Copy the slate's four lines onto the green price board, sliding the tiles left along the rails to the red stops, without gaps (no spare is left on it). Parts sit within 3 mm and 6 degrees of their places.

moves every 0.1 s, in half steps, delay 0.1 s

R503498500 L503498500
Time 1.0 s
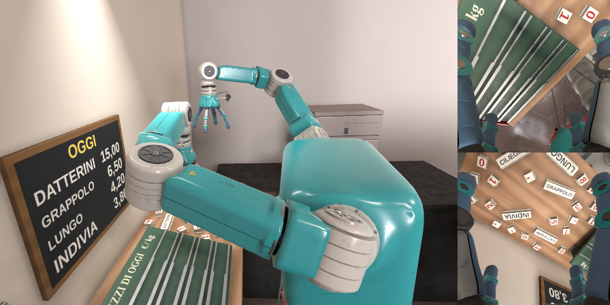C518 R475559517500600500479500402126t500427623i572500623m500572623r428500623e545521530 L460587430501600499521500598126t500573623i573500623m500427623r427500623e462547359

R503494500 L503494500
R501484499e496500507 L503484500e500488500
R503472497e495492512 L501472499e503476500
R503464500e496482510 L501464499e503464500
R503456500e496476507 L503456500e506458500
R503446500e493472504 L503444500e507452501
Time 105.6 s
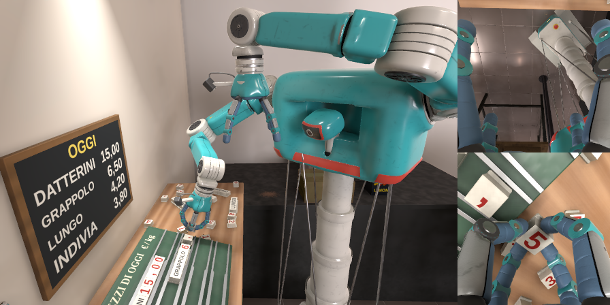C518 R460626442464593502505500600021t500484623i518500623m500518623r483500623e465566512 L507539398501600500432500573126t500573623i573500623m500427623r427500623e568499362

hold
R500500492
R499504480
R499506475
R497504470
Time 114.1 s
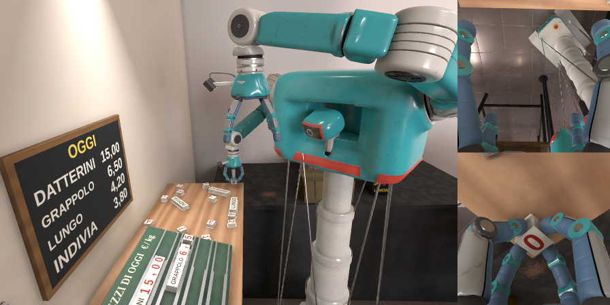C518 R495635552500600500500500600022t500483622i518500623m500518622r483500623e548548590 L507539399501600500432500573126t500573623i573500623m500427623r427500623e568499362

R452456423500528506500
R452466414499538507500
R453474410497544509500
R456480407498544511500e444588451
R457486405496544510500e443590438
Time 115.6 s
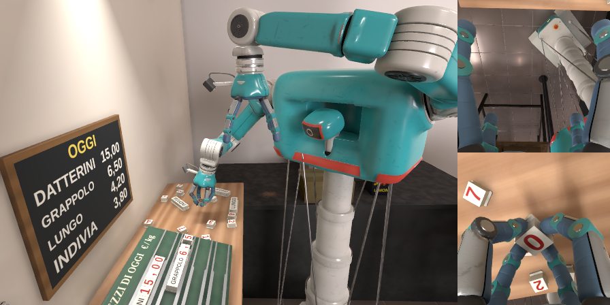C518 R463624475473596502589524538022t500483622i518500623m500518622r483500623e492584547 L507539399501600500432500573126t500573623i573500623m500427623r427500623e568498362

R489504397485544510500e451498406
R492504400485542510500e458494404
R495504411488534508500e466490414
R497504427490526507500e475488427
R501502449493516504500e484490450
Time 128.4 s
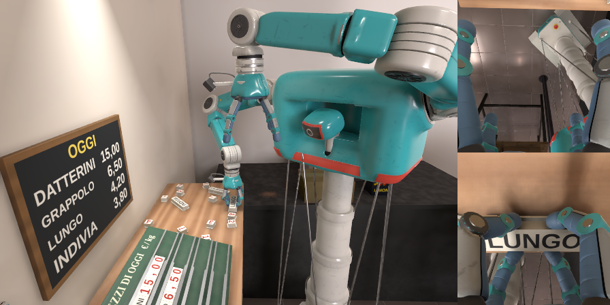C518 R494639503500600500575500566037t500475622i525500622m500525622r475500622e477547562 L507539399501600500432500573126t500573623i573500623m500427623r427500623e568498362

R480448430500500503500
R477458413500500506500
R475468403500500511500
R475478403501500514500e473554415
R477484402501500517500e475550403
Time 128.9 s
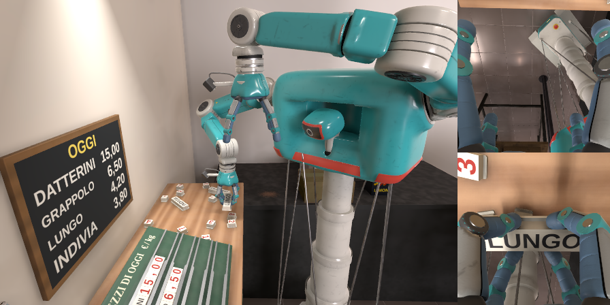C518 R488627483495600500575504566037t500475622i525500622m500525622r475500622e471554550 L507539399501600500432500573126t500573623i573500623m500427623r427500623e568498362

R477488402501498517500
R476492399501498517500
R477496402501500517500
R477498402501500517500
R477500402499498516500
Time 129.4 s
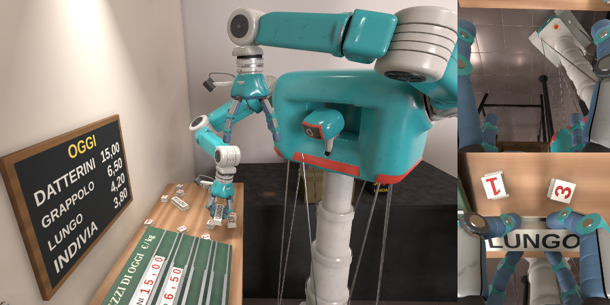C518 R481625456480598501573514566037t500475622i525500622m500525622r475500622e466566523 L507539398501600500432500573126t500573623i573500623m500427623r427500623e568498362

R477504402501498514500
R478508406502500515500i487499495r514499495
R483510416501500514500
R486512433499498510500i487499495r514499495
R491510454497500506500i487499495r514499494
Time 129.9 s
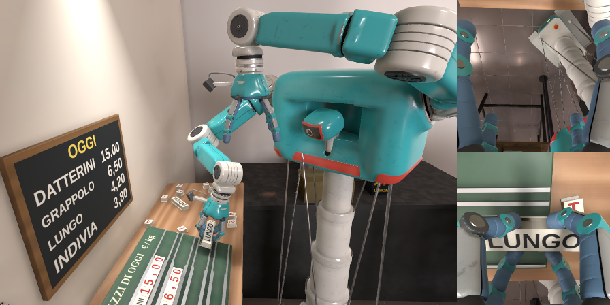C518 R474627430466594503570523567037t500475622i525500622m500525622r475500622e469569497 L507539398501600500432500573126t500573623i573500623m500427623r427500623e568498362

R496504475i487499495r514499494
R500502489i487499495r514499494
R500498497i487499495r514499495
Ri487499495r514499495
Ri487498495r514498495
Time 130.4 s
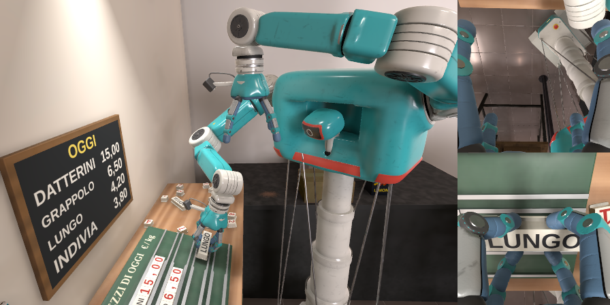C518 R472629422464593502570526567037t500475622i525500622m500525622r475500622e471570490 L507539398501600500432500573126t500573623i573500623m500427623r427500623e568498362

R501498501i487498495r514498494
R500504500501498501500i487498495m499487495r514498494
R499510499i487498495m499487495r514498494
R497508494i487498495m499487495r514498495
R500506492i487498495m499487495r514498495
R501502490i487498495m499487495r514498495
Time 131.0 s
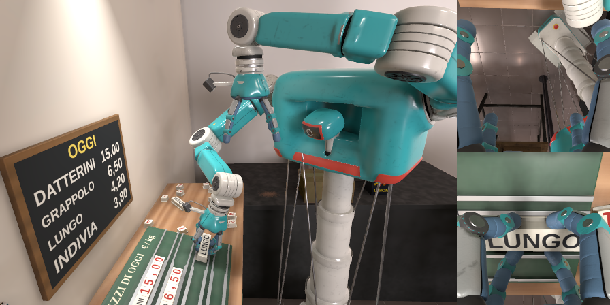C518 R472631422464593502569526568037t500475622i525500622m500525622r475500622e471570490 L507539398501600500432500573126t500573623i573500623m500427623r427500623e568498362

R502500489i487498495m499487495r514498494
R502500486498500496500i487498495m499487495r514498494
R501500487498500490500i487498495m499487495r514498494
R497498492499500486500i487498495m499487495r514498495
R496496496499500486500i487498495m499487495r514498495
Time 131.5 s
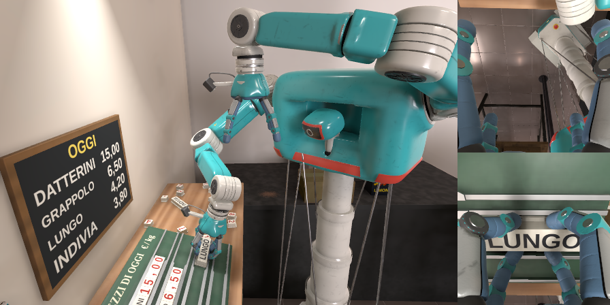C518 R472632418467594501570524567037t500475622i525500622m500525622r475500622e472570487 L507539398501600500432500573126t500573623i573500623m500427623r427500623e568498362

R499496499500500492500i487498495m499487495r514498495
Ri487498495m499487495r514498494
Ri487498495m499487495r514498494
Ri487498495m499487495r514498494
R501498501t500507498i490498497m499490497r511498497
Rt500502499i496499499m500497499r504499499
Rt500499500i501500500m500501500r499500500
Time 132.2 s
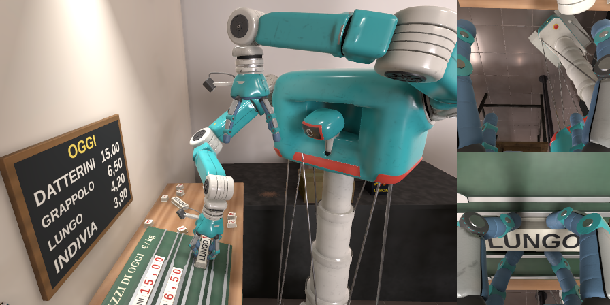C518 R472632417473596501571519567038t500474622i526500622m500525622r475500622e472570487 L507539398501600500432500573126t500573623i573500623m500427623r427500623e568498362

Rt500498500i502500500m500502500r498500500
Rt500497500i503500500m500503500r497500500
Rt500496500i504500500m500504500r496500500
Rt500493500i507500500m500507500r493500500
hold
Rt500496501i504500501m500504501r496500501
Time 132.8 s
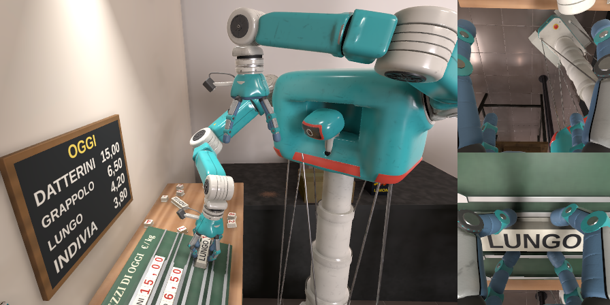C518 R472632417473596501571519567052t500467622i533500622m500533622r467500622e472570487 L507539398501600500432500573126t500573623i573500623m500427623r427500623e568498362

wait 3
R501496501m500501500
R501494501
R501488501
R503480503
R500472508500498500500
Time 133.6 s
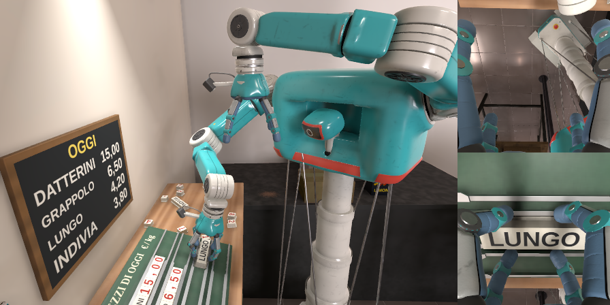C518 R472631417473596501571519567056t500465623i535500623m500535623r466500623e472570487 L507539398501600500432500573126t500573623i573500623m500427623r427500623e568498362

R487460526503488497500
R470452544507472496500
R455460557511450494500
R444472563515432492500
R439484566518420489500
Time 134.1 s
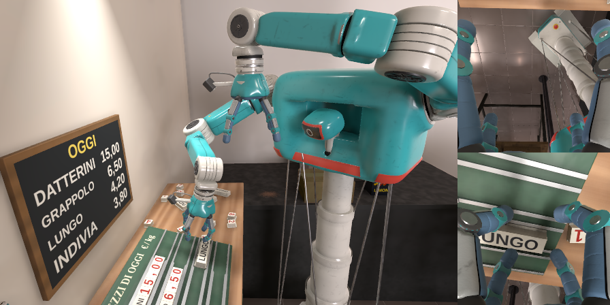C518 R464621427477597500550512586056t500465623i535500623m500535623r466500623e465563496 L507539398501600500432500573126t500573623i573500623m500427623r427500623e568498362

R439492566517416488500
R436496566515416490500
R435500567514414491500
R437504565511414491500
R437508565510414490500
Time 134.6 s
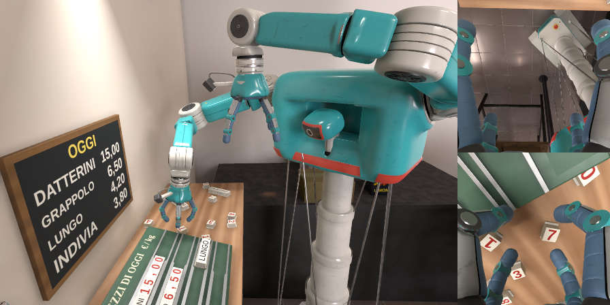C518 R447620445486599501474496597056t500465623i535500623m500535623r466500623e458549514 L507539398501600500432500573126t500573623i573500623m500427623r427500623e568498362

R434512565510412490500
R436516563507412490500
R437520562504412490500
R439524560503414491500
R445530553503428494500
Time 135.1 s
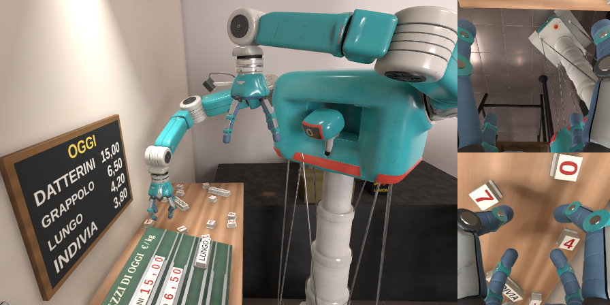C518 R429626462496600500412497547056t500465623i535500623m500535623r466500623e458544524 L507539398501600500432500573126t500573623i573500623m500427623r427500623e568498362

R458530543503444494500
R475526526501466496500
R491520513500486500500
R497510506
hold
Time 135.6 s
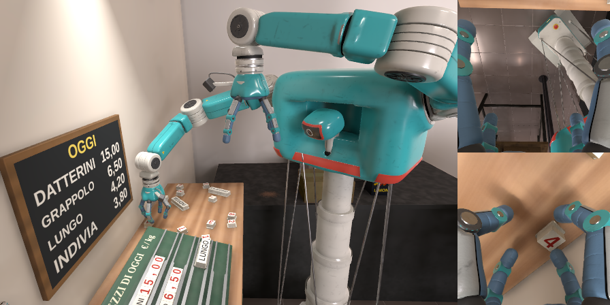C518 R421633470500600500401500513056t500465623i535500623m500535623r466500623e459547524 L507539398501600500432500573126t500573623i573500623m500427623r427500623e568498362

R501496501500500500500
hold
R500498500
R500506503
R499514504
R500518506
R502516504
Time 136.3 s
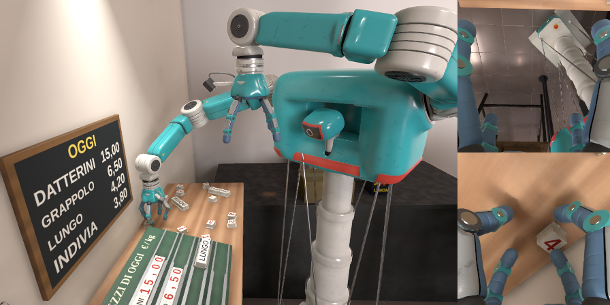C518 R421635471500600500401500513056t500465623i535500623m500535623r466500623e459548523 L507539398501600500432500573126t500573623i573500623m500427623r427500623e568498362

R501512501
R501508501
R504504501
R511504500
R520504499
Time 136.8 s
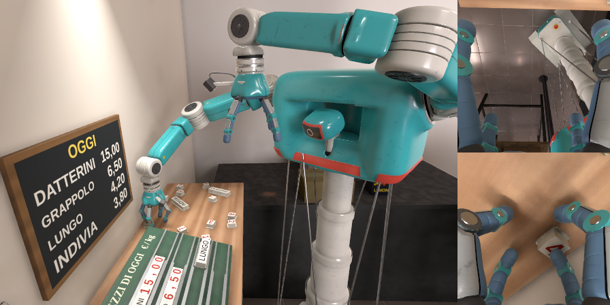C518 R421638471499600500401499513056t500465623i535500623m500535623r466500623e459550523 L507539398501600500432500573126t500573623i573500623m500427623r427500623e568498362

R530502500
R535502500
R535502497
R530502497m500499501
R518502501
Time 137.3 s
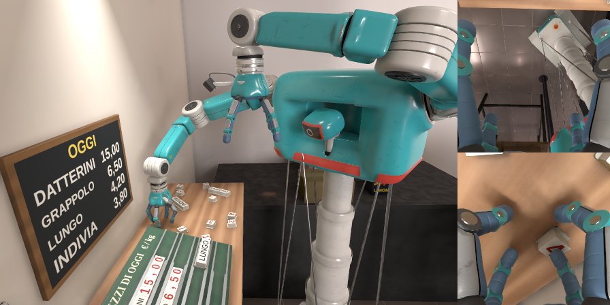C518 R428638470499600500401499513057t500465623i535500623m500536623r466500623e459549525 L507539399501600500432500573126t500573623i573500623m500427623r427500623e568498362

R510502501
hold
hold
hold
hold
R503492503t500501500i499500500m500500501r501500500
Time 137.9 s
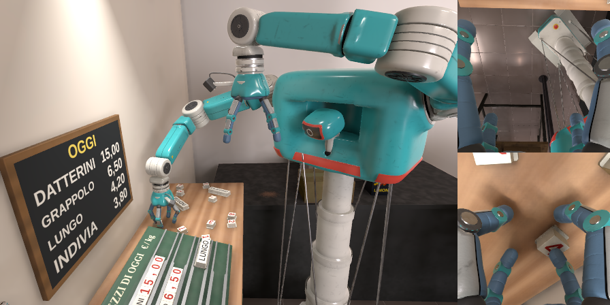C518 R429638470499600500401499513055t500465623i535500623m500533623r466500623e459549526 L507539398501600500432500573126t500573623i573500623m500427623r427500623e568498362

R503482503t500505499i493500499m500495500r507500499
R496478502t500509498i488500497m500489497r512500497
R487480502499498499500t500501500i499500500m500500499r500500499
R472486504500496500500i503500500m500503500r496500500
R462492506500496500500i506500501
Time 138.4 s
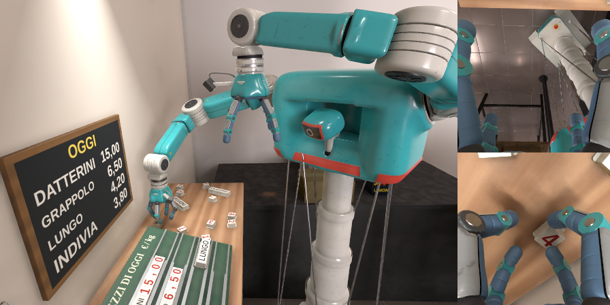C518 R427634470500600500401500512045t500470623i528500622m500528622r472500622e459547527 L507539398501600500432500573126t500573623i573500623m500427623r427500623e568498362

R470500505m500503501
R485504505t500499500r499500501
R494504503
hold
hold
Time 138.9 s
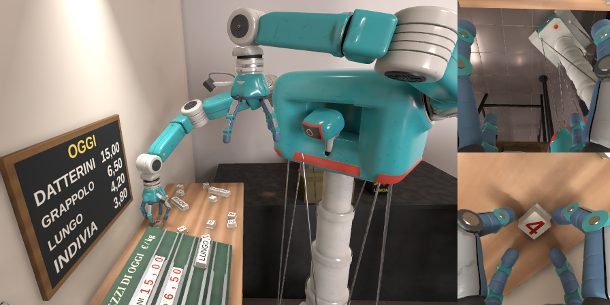C518 R422635471500600500401500511052t500467623i532500623m500533623r467500623e459548524 L507539398501600500432500573126t500573623i573500623m500427623r427500623e568498362

hold
R501510501t500508500i492500500m500492500r509500500
R503524500t500512500i489500500m500488500r512500500
R503528500t500512500i489500500m500488500r513500500
R500522500t500512500i488500500m500488500r513500500
R501512501t500504500i493500500m500493500r504500499
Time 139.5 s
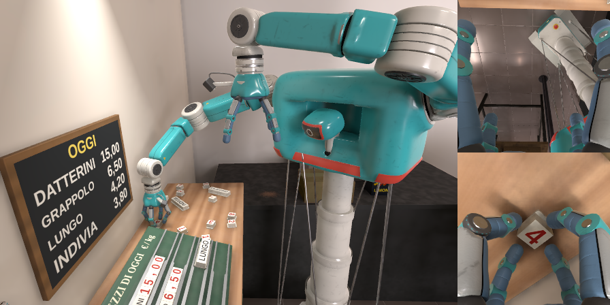C518 R422640471500600500401500511034t500477623i524500623m500524623r476500624e460551522 L507539398501600500432500573126t500573623i573500623m500427623r427500623e568498362

Rt500505498i494500498m500493497r507500497
Rt500507496i490500495m500489494r511500494
Rt500509496i488500494m500487494r514500494
hold
Rm500489495
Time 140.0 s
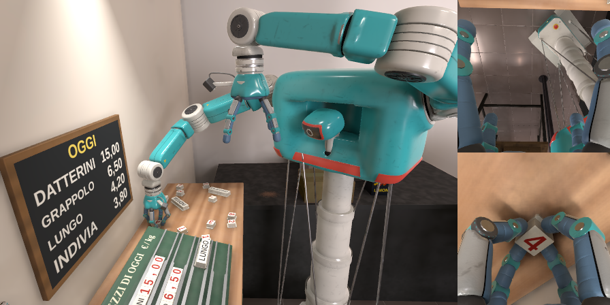C518 R422641471500600500401500511022t500483622i519500623m500518622r482500623e460552522 L507539398501600500432500573126t500573623i573500623m500427623r427500623e568498362

hold
hold
R503486500
R508472497500502500500
R529454492501506501500
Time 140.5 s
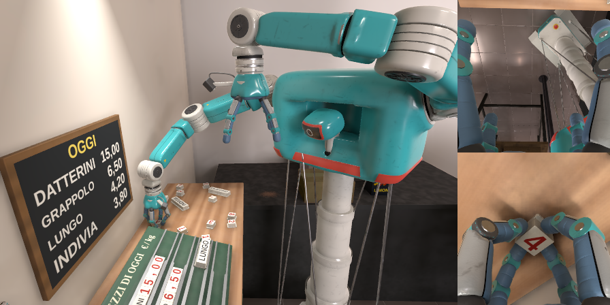C518 R422641471500600500401500511022t500483623i519500622m500518623r482500623e460552522 L507539398501600500432500573126t500573623i573500623m500427623r427500623e568498362

R552446485500512503500
R574450479497534509500
R591464473499556513500
R592476468496568516500e505510510
R589484466492576517500e507526501
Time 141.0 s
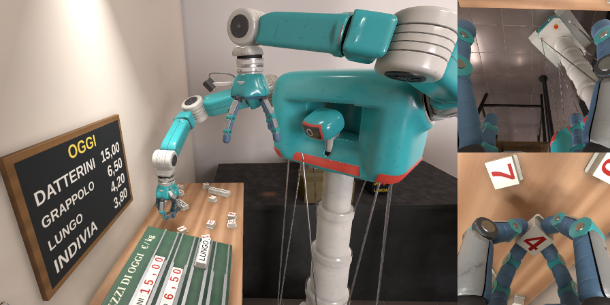C518 R437629466494600501407494535022t500483623i519500622m500518623r483500623e459544529 L507539399501600500432500573126t500573623i573500623m500427623r427500623e568498362

R589490466489580517500e508536488
R591494461488582519500
R592500454484586520500
R589502449480586522500
R577506446479578519500
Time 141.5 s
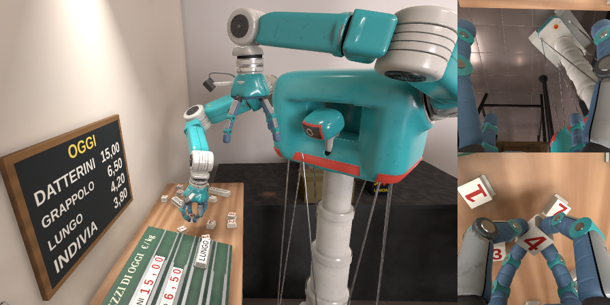C518 R461628456476597501457488589022t500483623i519500622m500518623r483500623e462556524 L507539399501600500432500573126t500573623i573500623m500427623r427500623e568498362

R557506444482562516500
R534506455488540510500
R514504467493520504500
R504502484497506503500
R500500494
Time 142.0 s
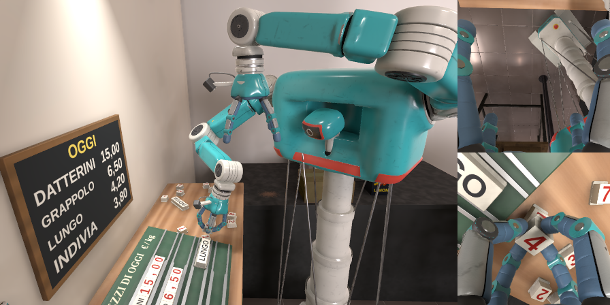C518 R474630443465594502504499600022t500483623i519500622m500518623r483500623e468570509 L507539398501600500432500573126t500573623i573500623m500427623r427500623e568498362

R503498500500500500500
hold
hold
R500500494
R497504486
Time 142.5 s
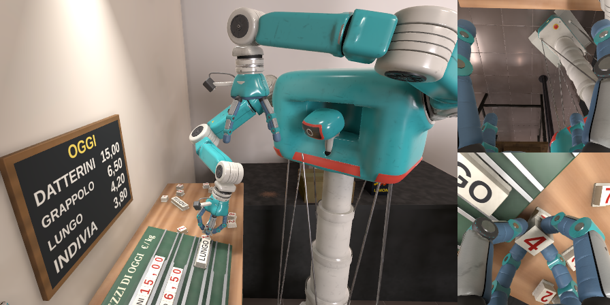C518 R474630442464593502505500600022t500483623i519500622m500518623r483500623e468571508 L507539398501600500432500573126t500573623i573500623m500427623r427500623e568498362

R496506477
R496506472
R499504466
R500502465
R502500466500500497500
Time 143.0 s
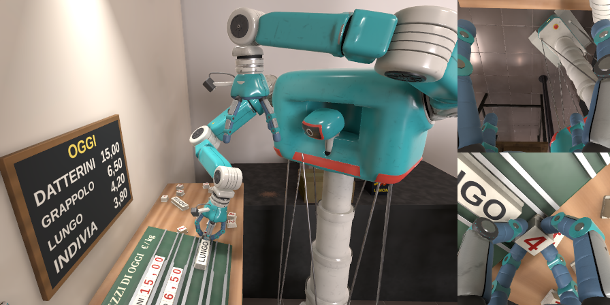C518 R473632435464593502505499600022t500483623i519500622m500518623r483500623e470572502 L507539398501600500432500573126t500573623i573500623m500427623r427500623e568498362

R502500469498500493500
R498500473498500487500i489499495m500488494r512499494
R495498479498500485500
R497498486500500489500
Rt500508496i489499495r511499495
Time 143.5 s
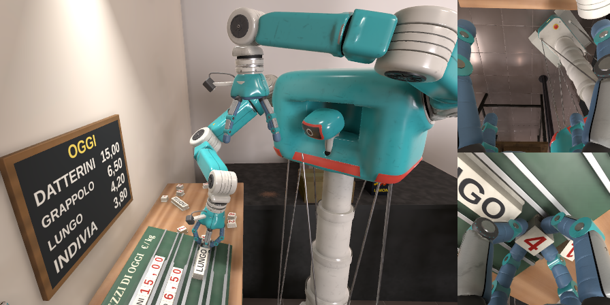C518 R472632427472596502505500600021t500483623i519500622m500518623r483500623e470572496 L507539398501600500432500573126t500573623i573500623m500427623r427500623e568498362

hold
hold
R500496506t500505498i492499497m500492497r508499497
R502496507t500502499i498500499m500498499r502500499
R502498507t500499500i501500500m500501500r499500500
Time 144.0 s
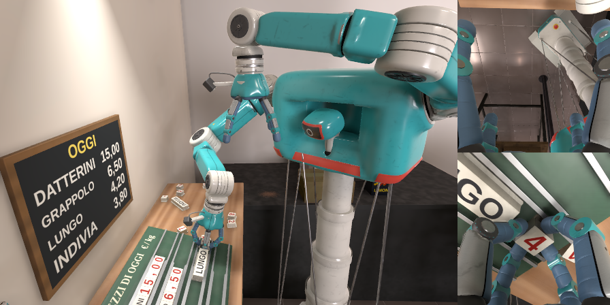C518 R472632426474597502505500600022t500483623i519500622m500518623r483500623e470571496 L507539398501600500432500573126t500573623i573500623m500427623r427500623e568498362

R502498507t500498500i502500500m500502500r498500500
R503494506t500497500i503500500m500503500r497500500
R503490506t500495500i505500500m500504500r495500500
R504480507t500487500i513500500m500512500r487500500
R508472515500498500500t500488500i511500500
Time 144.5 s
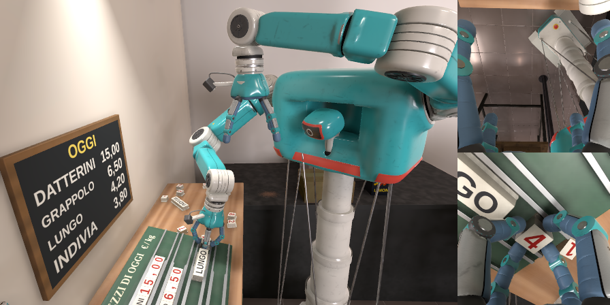C518 R472632428474597502505500600029t500479623i522500623m500521623r479500623e470571497 L507539398501600500432500573126t500573623i573500623m500427623r427500623e568498362

R509464544501492499500m500509500
R507462572504486496500
R505470595504478493500r498500500
R504482605505468491500
R501490608507464490500
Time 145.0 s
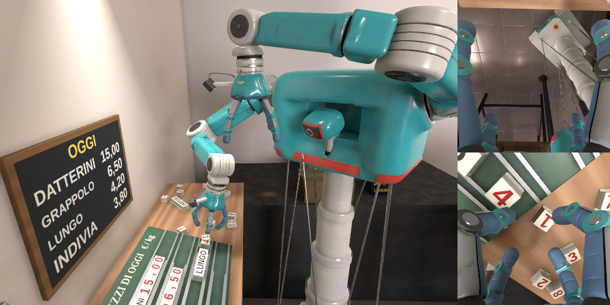C518 R474624442477597501495498600051t500468623i533500623m500532623r468500623e465566511 L507539398501600500432500573126t500573623i573500623m500427623r427500623e568498362

R497494609508462488500
R497498609507462490500
R497502609507462490500
R497506609507460490500
R495508608504460490500
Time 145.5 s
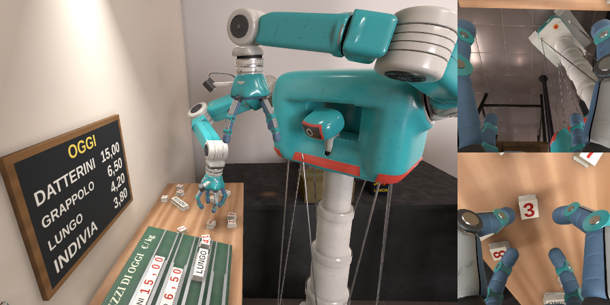C518 R474623472486599501459494591052t500467623i533500623m500533623r467500623e464551539 L507539398501600500432500573126t500573623i573500623m500427623r427500623e568498362

R494512606501462490500
R494516609501462490500
R494518606503460491500
R494522604503462491500
R495524588500468492500
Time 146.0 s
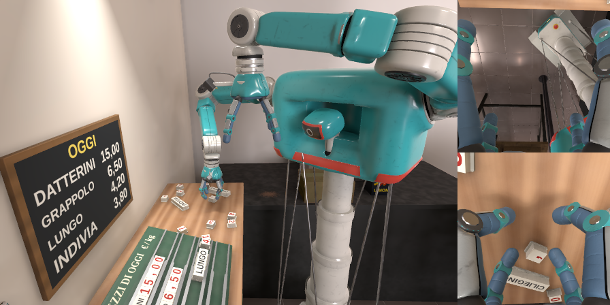C518 R472628501495600500428496570052t500467623i533500623m500533623r467500623e472531559 L507539399501600500432500573126t500573623i573500623m500427623r427500623e568498362

R496526572500474494500
R496524548501484496500
R499518524
R500508508500498500500
hold
